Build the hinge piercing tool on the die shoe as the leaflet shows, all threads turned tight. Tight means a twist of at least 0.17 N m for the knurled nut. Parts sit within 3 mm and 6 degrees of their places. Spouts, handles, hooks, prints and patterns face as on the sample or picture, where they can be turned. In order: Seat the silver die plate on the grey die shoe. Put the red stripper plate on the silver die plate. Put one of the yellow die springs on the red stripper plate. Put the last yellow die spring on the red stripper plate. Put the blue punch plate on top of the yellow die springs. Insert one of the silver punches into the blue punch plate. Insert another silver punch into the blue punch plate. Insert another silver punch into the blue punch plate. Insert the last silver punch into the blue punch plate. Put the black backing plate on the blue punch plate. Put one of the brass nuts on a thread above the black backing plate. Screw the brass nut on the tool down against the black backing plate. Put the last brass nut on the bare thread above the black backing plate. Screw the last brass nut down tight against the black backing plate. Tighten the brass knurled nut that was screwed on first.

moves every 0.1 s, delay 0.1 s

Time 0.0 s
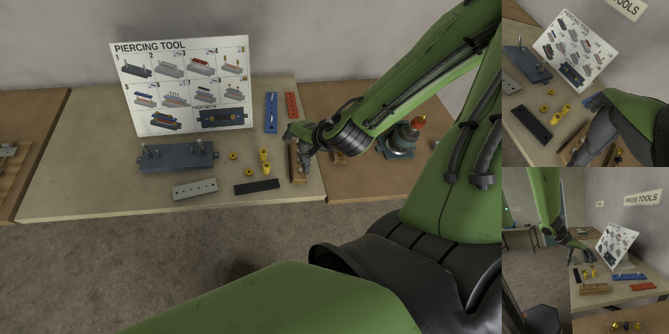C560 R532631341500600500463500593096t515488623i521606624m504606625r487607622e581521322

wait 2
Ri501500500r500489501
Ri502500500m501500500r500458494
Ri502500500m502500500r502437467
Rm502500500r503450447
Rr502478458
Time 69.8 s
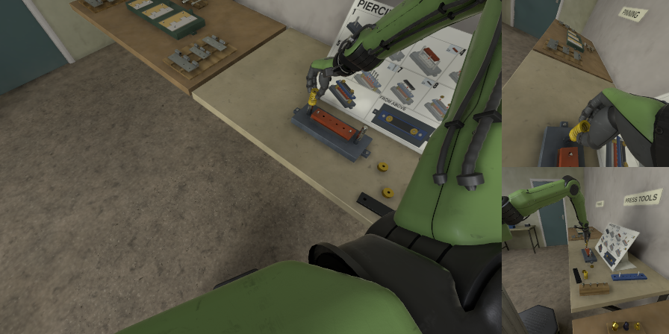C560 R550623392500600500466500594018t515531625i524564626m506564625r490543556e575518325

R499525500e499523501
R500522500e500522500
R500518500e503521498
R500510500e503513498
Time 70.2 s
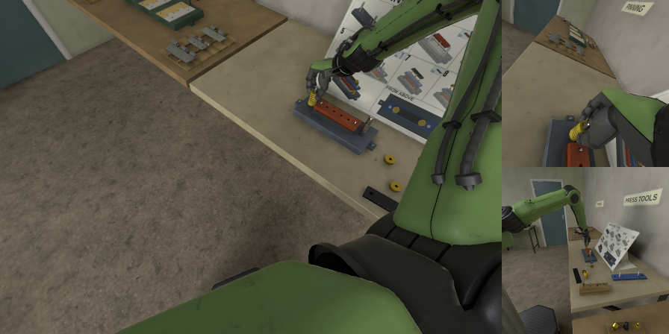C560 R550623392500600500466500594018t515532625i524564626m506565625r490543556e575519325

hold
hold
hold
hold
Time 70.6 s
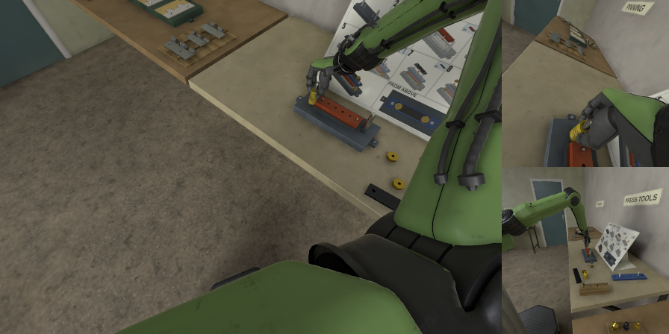C560 R550623392500600500466500594018t515531625i524564626m506564625r490543556e575519325

Rt501509498i499494498m500497499
Rt500502500i500498500m500499500
Rt500499500i500501500m500501500
Rt500498500i500503500m500503500
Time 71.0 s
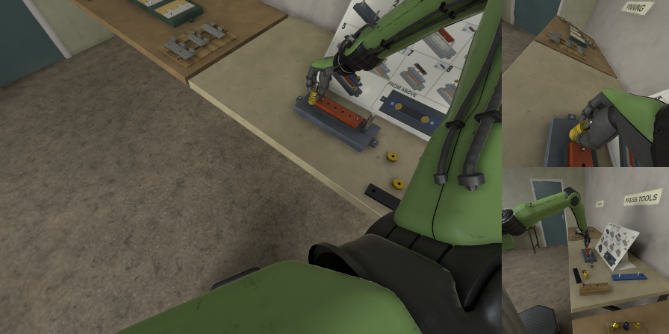C560 R550623392500600500466500594020t514530625i524565626m506565625r490543556e575519325

Rt500497500i500504500m500504500
Rt500495500i500505500m500505500
Rt501492500i500507500m500507500r500498505
Rt501493499i499505499m500504500r500499505
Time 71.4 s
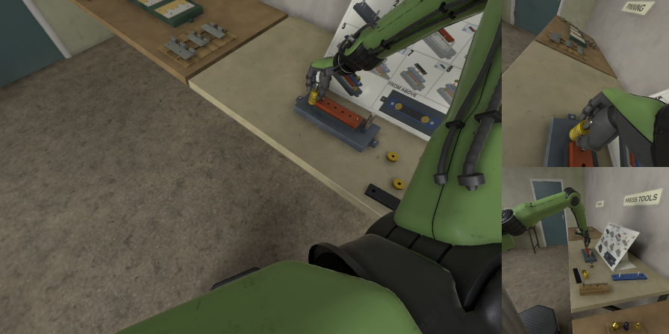C560 R550623392500600500466500594028t514526625i524569626m506570625r490543556e575519325

Rt500496499m501502500r500500506
Rr500499506
hold
Ri500499500r500499503
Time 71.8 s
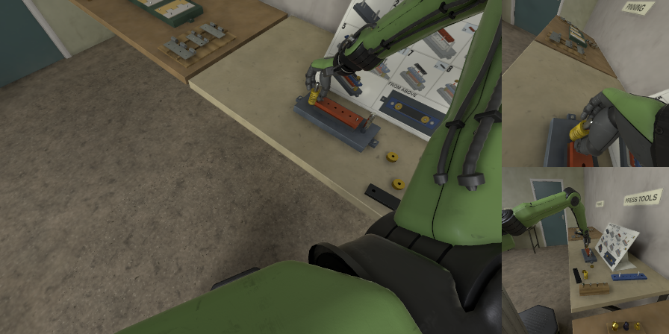C560 R550623392500600500466500594037t515521624i523573625m506573625r490541564e575519325

hold
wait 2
R500496500e499496500
R500491500e499491500
R499490500e500490500
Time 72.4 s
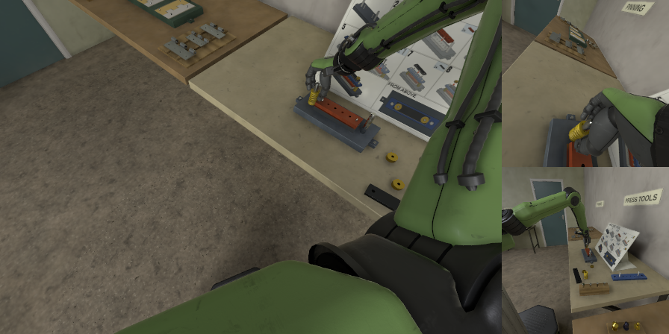C560 R550623392500600500466500594037t515521624i523572625m507573625r490540566e575520325

R499494499e500494500
hold
hold
hold
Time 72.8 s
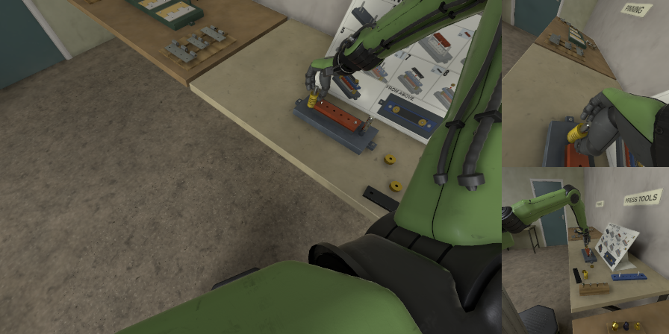C560 R550623392500600500466500594037t515521624i523572625m507573625r490540566e575519325

R500494500500498501500t500499500i500501500m500501500
R500485499501495501500
R499476498502491503500
R496472494502489504500
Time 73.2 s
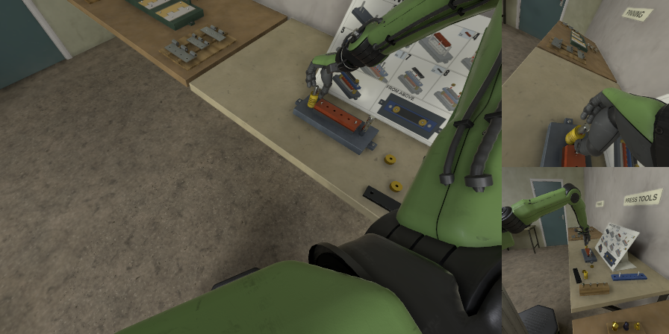C560 R550617392498600501459498591038t515520624i523573625m507574625r490540566e579517322

R488483482501486502500
R480500468500483500500
R476513460499484498500
R477518459498486498500
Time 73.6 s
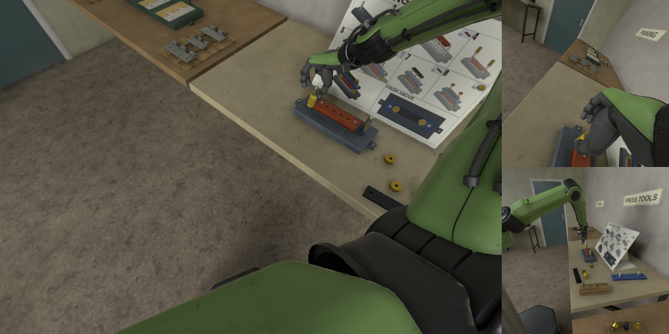C560 R544614383496600502442496582038t515520624i523573625m507574625r490540566e584515318

R482517463498490498500
R486513471499493498500
R491509480500496498500
R494505488500498499500
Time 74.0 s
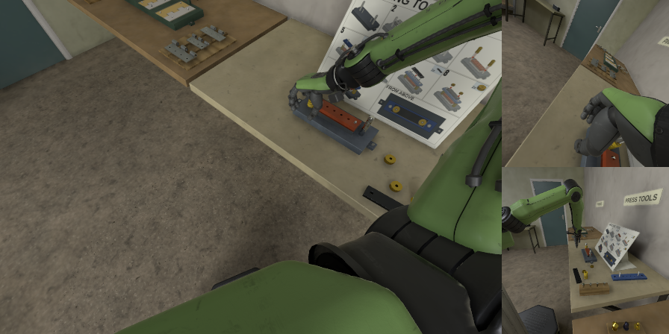C560 R537621369499600500432500573038t515520624i523573625m507574625r490540566e585516317

R497502494
R499500498500500500500
hold
hold
R500500500 B500500499
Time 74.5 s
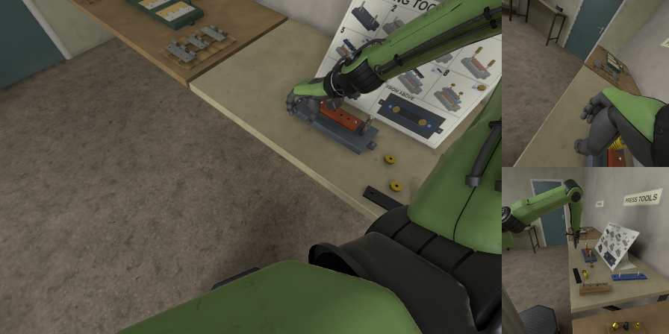C560 R536622366500600500431500572038t515520624i523573625m507574625r490540566e585517317

B498500493
B495500480
R501500499 B492500465
B489500451
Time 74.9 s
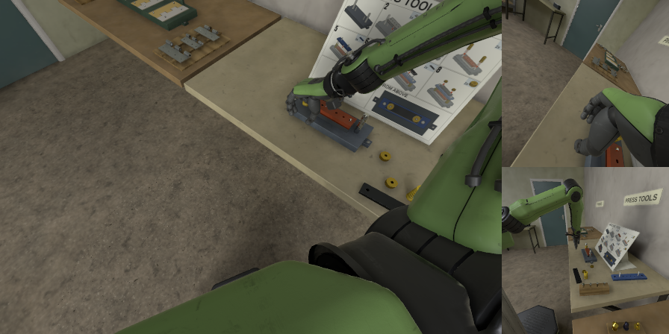C560 R536622366500600500431500572038t515520624i523573625m507574625r490540566e586517317

R502499499 B486501441
B484501432
R501499499 B483501427
B483501425
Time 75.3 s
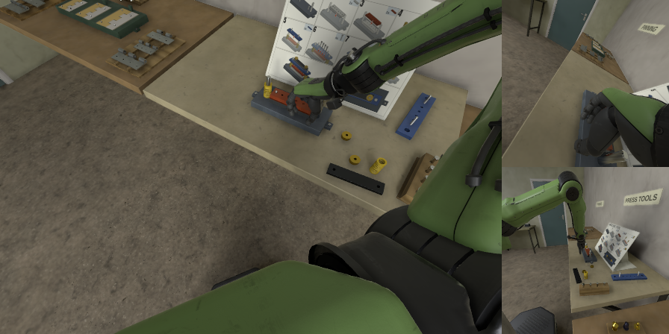C560 R536622366500600500431500572038t515520624i523573625m507574625r490540566e583517320

B483501425
B483501428
B484501434
R499500500 B487501444
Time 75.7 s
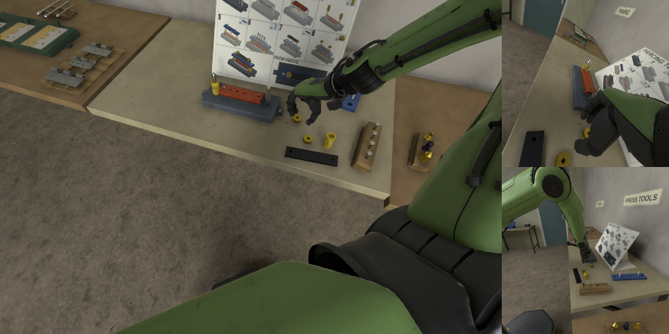C560 R536622366500600500431500572038t515520624i523573625m507574625r490540566e583517320

B490501456
B493501470
B496500484
R497500501
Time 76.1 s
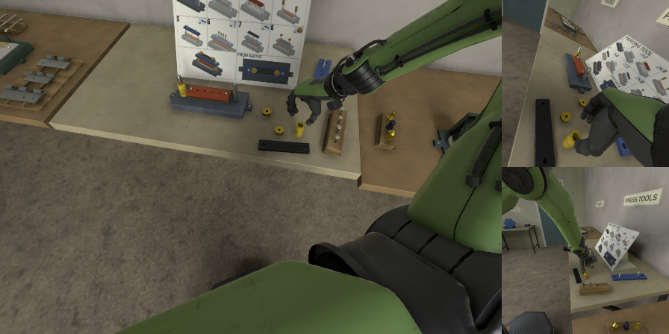C559 R536622366500600500431500572038t515520624i523573625m507574625r490540566e585517318

hold
hold
hold
hold
